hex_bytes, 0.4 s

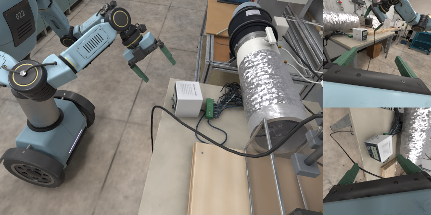R 23 472 619, 66 73 -17, 75 -67 3, 110. L -162 522 928, 36 7 -93, -93 8 -35, 110. Camera 1391, 5 73 68, 100 -7 0

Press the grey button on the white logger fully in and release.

done
